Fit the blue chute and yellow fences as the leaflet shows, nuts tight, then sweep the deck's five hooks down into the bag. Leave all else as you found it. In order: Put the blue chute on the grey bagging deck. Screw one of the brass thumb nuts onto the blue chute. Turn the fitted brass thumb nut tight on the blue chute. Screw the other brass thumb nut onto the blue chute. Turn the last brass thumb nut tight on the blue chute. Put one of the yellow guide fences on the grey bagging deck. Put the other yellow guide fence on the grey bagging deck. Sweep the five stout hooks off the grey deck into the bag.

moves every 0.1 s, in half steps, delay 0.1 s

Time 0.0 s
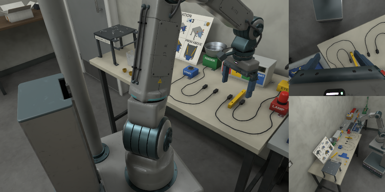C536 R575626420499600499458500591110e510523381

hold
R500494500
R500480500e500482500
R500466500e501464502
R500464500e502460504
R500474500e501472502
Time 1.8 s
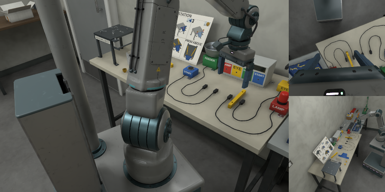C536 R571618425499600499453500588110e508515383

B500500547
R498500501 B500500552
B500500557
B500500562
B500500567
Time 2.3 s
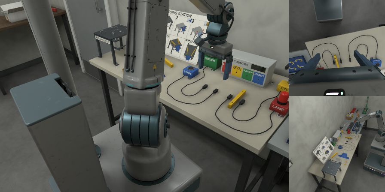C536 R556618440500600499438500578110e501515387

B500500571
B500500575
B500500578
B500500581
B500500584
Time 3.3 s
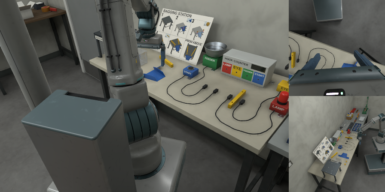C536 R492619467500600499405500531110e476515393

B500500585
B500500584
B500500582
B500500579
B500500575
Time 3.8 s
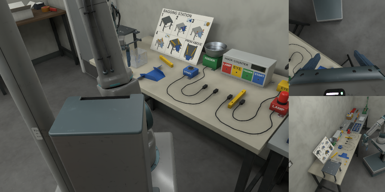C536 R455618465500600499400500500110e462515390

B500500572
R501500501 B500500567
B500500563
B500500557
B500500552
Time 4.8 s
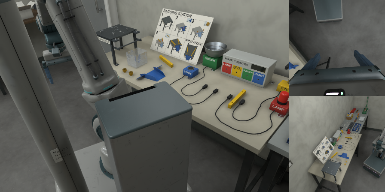C536 R407618444501600499410500457110e446515378

B500500514
B500500507
B502500502
B508500500
R501502502 B516500499
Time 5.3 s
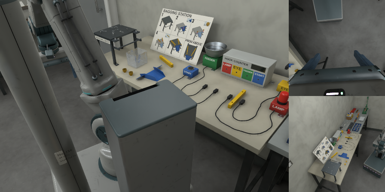C536 R404618441501600500411500454110e445515378

B525500499
B533500499
B541500500
B548500500
B554500500
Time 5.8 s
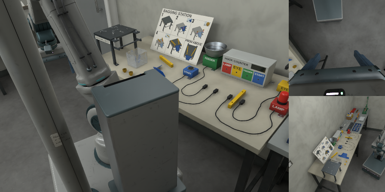C536 R398618454501600500411500454110e439515391

B559500500
B564500500
B567500500
B570500500
B571500500
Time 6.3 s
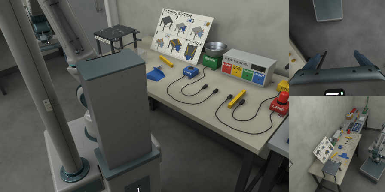C536 R383618483501600499411500454110e424515419

B572500500
B571500500
B569500500
B565500500
B561500500
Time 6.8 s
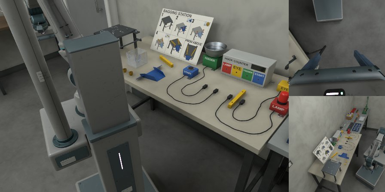C536 R365619517501600499411500454110e406515453

B557500500
B552500500
B545500500
B538500500
B530500500
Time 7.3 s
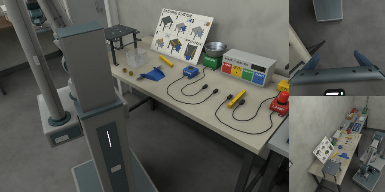C536 R351619545501600499411500454110e391515483

B522500500
B513500500
hold
B500500494
B499500483
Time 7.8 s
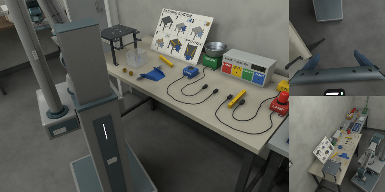C536 R347619553501600499411500454110e388515489

B500500470
R502500504 B500500458
B500500449
B500500441
B500500434
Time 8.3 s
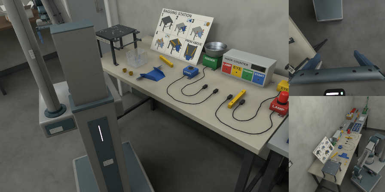C536 R358618561501600499406500465110e391515492

B500500428
R503500501 B500500423
B500500420
B500500419
B500500420
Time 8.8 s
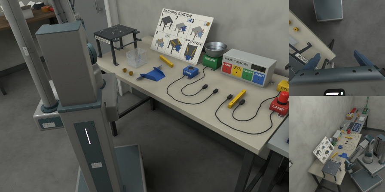C536 R388618574500600499400500491110e401515499

B500500423
B500500427
B500500433
B500500440
R498500499 B500500449
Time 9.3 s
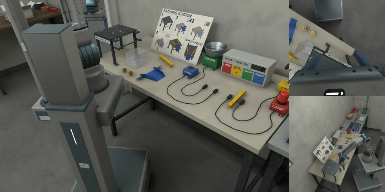C536 R423618579500600499402500521110e415515504

B500500460
B500500471
B500500482
R497498501 B500500492
hold
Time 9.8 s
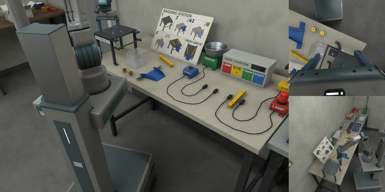C536 R437619578500600499405500532110e419515504

R498500499
hold
hold
hold
E493500
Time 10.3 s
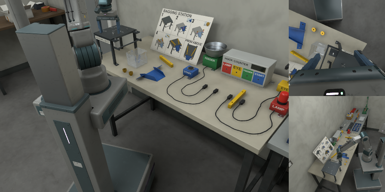C536 R437618578500600499405500532110e419515504

E474499
E444498
E411498
E382497
E360496
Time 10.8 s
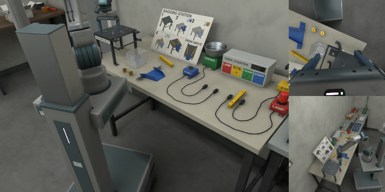C536 R437618578500600499405500532110e419515504

E348496
E346496
E356496
E375496
E403497
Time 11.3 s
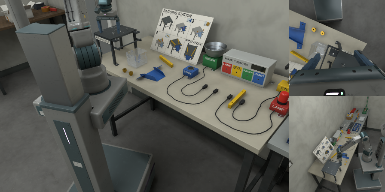C536 R437618578500600499405500532110e419515504

E438498
hold
hold
hold
hold
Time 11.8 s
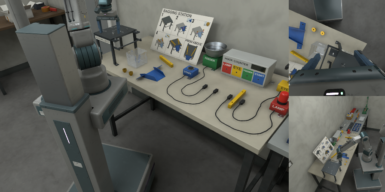C536 R437618578500600499405500532110e419515504

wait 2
R515500489500514500500
R532498476500528497500
R551498460498544496500
R562498449498558496500
R572498441497566498500
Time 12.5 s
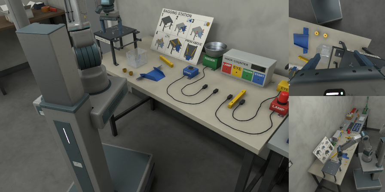C536 R445618572502600498416503555110e422514500

R576500439495568496492
R578504438495570496500
R576510439495570496485
R578518438494570498500
R576526439492570497479
